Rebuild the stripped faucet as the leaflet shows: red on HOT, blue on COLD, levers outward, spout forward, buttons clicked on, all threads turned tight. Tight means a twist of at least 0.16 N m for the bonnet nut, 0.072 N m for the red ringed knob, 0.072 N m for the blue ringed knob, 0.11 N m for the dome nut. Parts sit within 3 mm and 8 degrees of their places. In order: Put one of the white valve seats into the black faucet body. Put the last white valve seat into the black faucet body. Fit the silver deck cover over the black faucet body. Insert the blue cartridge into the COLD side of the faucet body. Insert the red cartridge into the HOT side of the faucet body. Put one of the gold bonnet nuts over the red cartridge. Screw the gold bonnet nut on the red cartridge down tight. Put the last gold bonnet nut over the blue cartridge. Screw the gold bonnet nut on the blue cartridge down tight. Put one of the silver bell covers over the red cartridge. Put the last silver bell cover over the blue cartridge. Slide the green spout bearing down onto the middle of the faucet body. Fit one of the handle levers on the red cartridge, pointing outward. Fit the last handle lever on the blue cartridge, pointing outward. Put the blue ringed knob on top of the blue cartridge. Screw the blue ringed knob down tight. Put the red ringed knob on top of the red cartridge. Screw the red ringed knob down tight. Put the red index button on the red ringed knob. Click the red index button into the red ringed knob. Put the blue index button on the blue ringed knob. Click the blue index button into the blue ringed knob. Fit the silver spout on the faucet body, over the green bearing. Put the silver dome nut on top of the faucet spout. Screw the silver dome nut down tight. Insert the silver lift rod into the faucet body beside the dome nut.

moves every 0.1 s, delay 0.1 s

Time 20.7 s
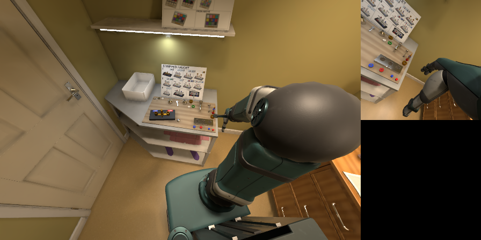C552 R569646358499600500538500592096t515488623i521606624m504606625e538532271 E488552

hold
B500500503
B500500510
B500500522
B500500533
R499500500 B500500543
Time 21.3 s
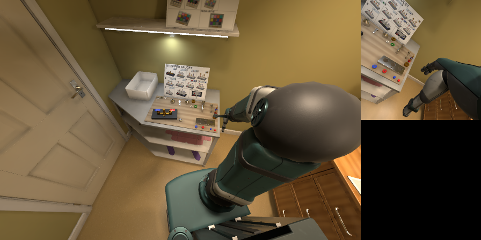C552 R569646358499600500538500592096t515488623i521606624m504606625e538532270 E488552

B500500552
B500500560
B500500567
B500500573
B500500578
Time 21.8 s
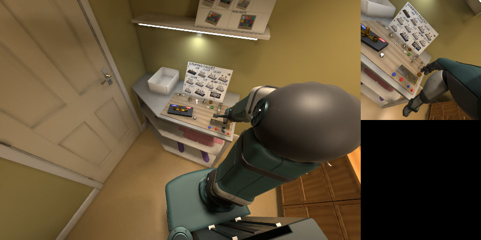C552 R568646358499600500538500593096t515488623i521606624m504606625e538532270 E488552

R499500500 B500500581
B500500582
B500500582
B500500581
B500500578
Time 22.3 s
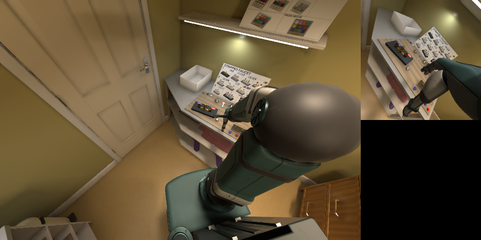C552 R568646358499600500538500593096t515488623i521606624m504606625e538532270 E488552

B500500574
B500500568
B500500561
B500500553
B500500544
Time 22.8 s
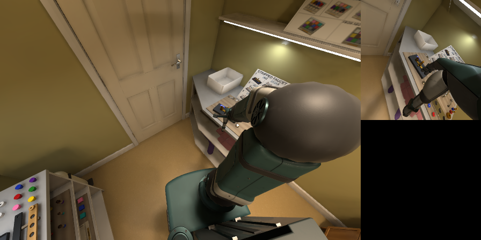C552 R568646358499600500538500593096t515488623i521606624m504606625e538532271 E488552

R501500500 B500500534
B500500524
B500500513
B503500504
B512500499
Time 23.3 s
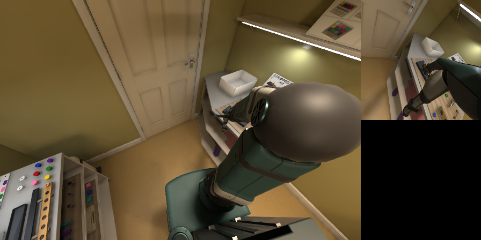C552 R568646358499600501538500592096t515488623i521606624m504606625e538532271 E488552

R500500501 B524500499
B537500499
B548500499
B556500500
B562500500
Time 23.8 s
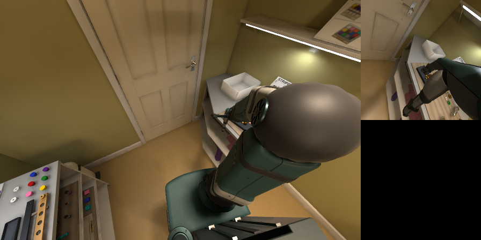C552 R568645358499600501538500592096t515488623i521606624m504606625e538532271 E488552

B566500500
B566500500
B563500500
B558500500
B552500499
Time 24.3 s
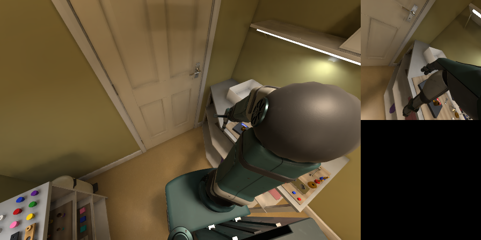C552 R569646357499600500538500592096t515488623i521606624m504606625e539532267 E488552

B541500500
B530500500
B516500500
B505500498
B500500493
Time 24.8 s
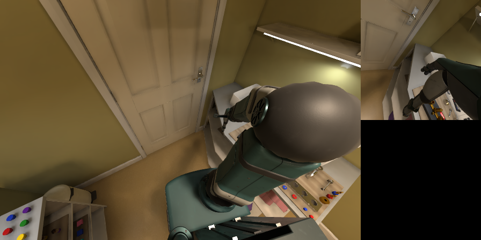C552 R569646357499600500538500592096t515488623i521606624m504606625e538532270 E488552

B500500484
B500500473
R501500501 B500500464
B500500456
B500500449
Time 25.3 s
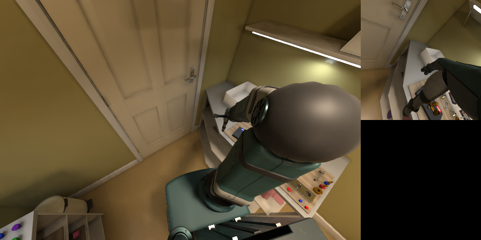C552 R569645358499600500538500592096t515488623i521606624m504606625e538532271 E488552

B500500442
B500500435
B500500429
B500500424
R501500500 B500500421
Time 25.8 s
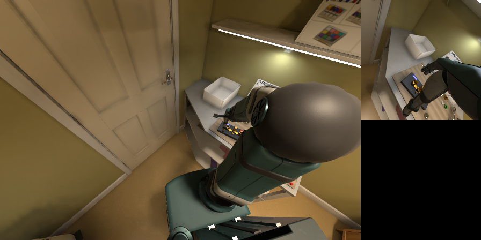C552 R569645358499600500538500592096t515488623i521606624m504606625e538532270 E488552

B500500418
B500500416
B500500415
B500500416
B500500417
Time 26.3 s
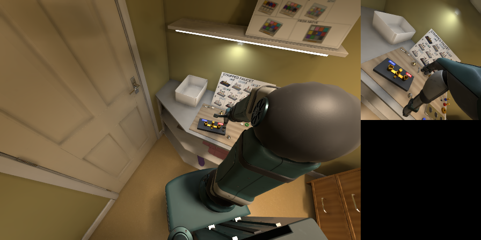C552 R569645358499600500538500592096t515488623i521606624m504606625e538532271 E488552

B500500420
B500500424
B500500428
B500500434
B500500441
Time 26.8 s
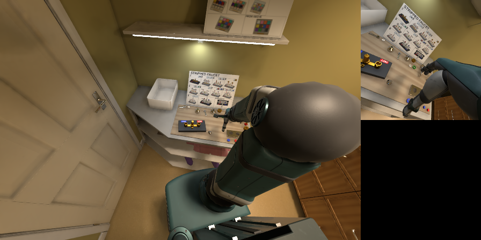C552 R569645358499600500538500592096t515488623i521606624m504606625e538532270 E488552

B500500448
R500500500 B500500455
B500500463
B500500473
R499500499 B500500482
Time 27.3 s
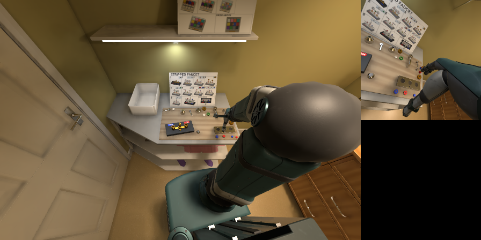C552 R569645358499600500538500592096t515488623i521606624m504606625e538532271 E488552

B500500491
R499500500
hold
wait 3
Ri501500500
Ri502500500m501500500
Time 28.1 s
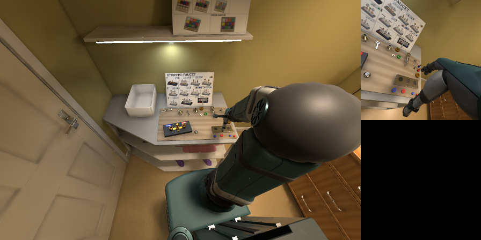C552 R568646357499600500538500592096t515488623i522605624m504606625e538532270 E488552

Ri502500500m502500500
Rm502500500
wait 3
R499505508500499500500t500502501i501497501m500498500
R498510518500498500500t500511501i500485501m500488500
R497516529500496500500t500512501
R495520537500495500500t500512501i500489500m500488500
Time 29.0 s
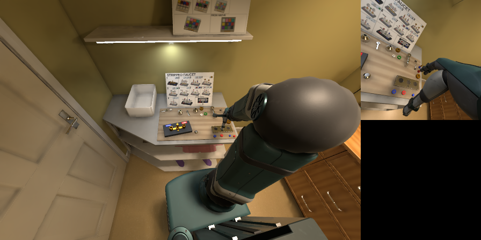C552 R568647361499600500537500593096t515490624i524600626m506602625e540532275 E488552

R492523541500495500500t500508501i500490500m500488500
R490524543500494500500t500504499i500489500m500488500
R489524543501494500500t500503498i500489500m500488500
R487524543501494500500t500507499i500489500m500488500
R485523543501494500500t500509500i500489500m500488500
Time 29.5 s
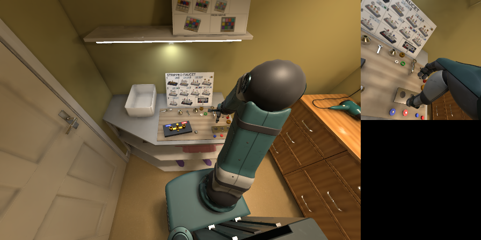C552 R565659382499600500527501596062t515504625i523580626m506583625e546538299 E488552

R484523542501494500500t500511500i500494500m500495500
R483523541501495500500t500511500i500496500m500495500
R482523541501495500500t500511500
R480523541500495500500t500504499i500496499m500495499
R479524539500494500500t501520495i499489497m500488496
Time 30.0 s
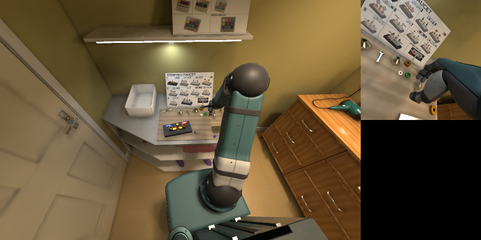C552 R557672404500600500518500598036t515519625i523570626m506571625e546551320 E488552

R480524536501495500500t500505499i500498499m500497499
R482524531501496500500t501515497i500495499m500495499
R488521520501497500500t499493502i501507501m500507502
R493517509i501506501
R498509502
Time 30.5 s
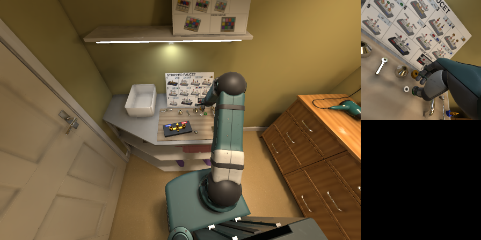C552 R548685421500600499510501600021t515531623i524566624m506566624e543566335 E488552

Rt500496501i500502501
R500500500
hold
hold
R500508500
R501517499
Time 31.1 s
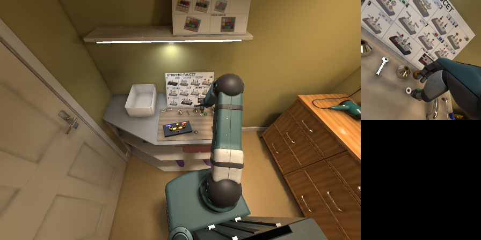C552 R548687422500600500510500600031t515524625i524570626m506570625e543568336 E488552

R501525499
R502527499
R501523500
R501517500
R500509499
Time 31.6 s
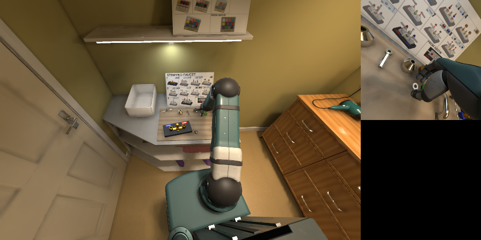C552 R548698421500600500510500600031t515524625i524570626m506570625e544574340 E488552

R500503499
hold
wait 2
Rt500506500i500494500m500496500
hold
Rt500506500i500494500m500496500
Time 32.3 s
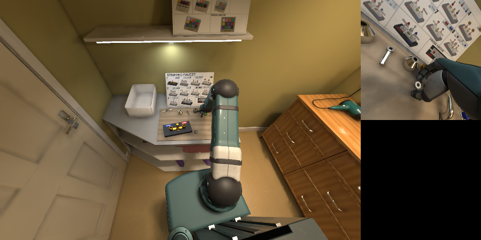C552 R548700421500600500510500600029t515525625i524568626m506569625e544576341 E488552

Rt500505500i500494500m500496500
Rt500504500i500494500m500496500
Rt500505500i500494500m500496500
Rt500500499i500498499m500496500
Rt500500499m500495500
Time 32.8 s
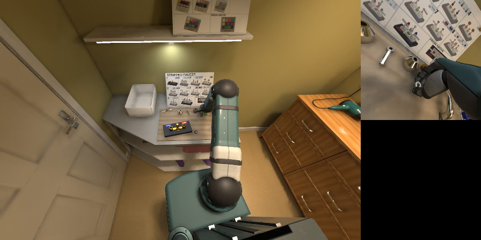C552 R548700421500600500510500600014t515532625i524559626m506562625e544576341 E488552

Rt501505499i499496499m500499500
Rt501510498i499495499m500500499
R498497498t501508498i499496499m500501499
R492491495500499500500t500506499m500499499
R482486489500497500500
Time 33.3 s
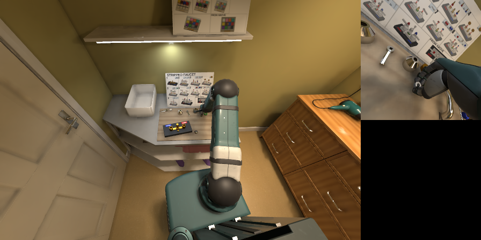C552 R548700421500600500510500600012t515533624i524559626m506562625e544575341 E488552

R471483481500495500500
R463483474500493500500
R461483471500492500500t502506498
R461483469500492500500t502507498m500497499
R462483467500492500500t502508498i499495499
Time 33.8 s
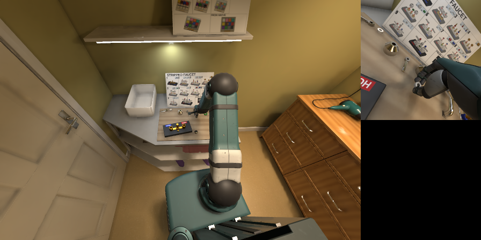C552 R531691409500600501498499600012t515533625i524559626m506562625e535562332 E488552

R463483466499492500500
R464484465499492500500
R466486464499492500500t501507498
R469488465500493501500
R476495471500494501500
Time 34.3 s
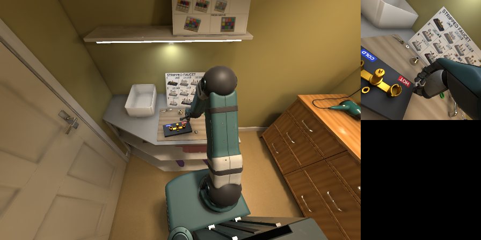C552 R513682391500600501484500599012t515533625i524559626m506562625e527551321 E488552

R485505482499496500500
R492509491499498500500
hold
hold
hold
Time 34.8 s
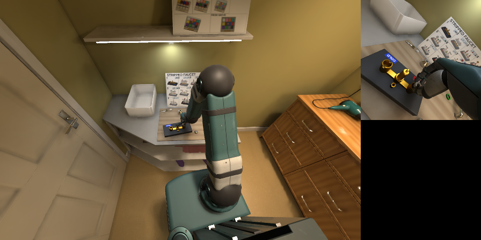C552 R508684384500600500479500598012t515533625i524558626m506562625e525551320 E488552

hold
hold
R500501500500501501500
R501502501500503502500
R501503501500504502500
R501504501500503502500
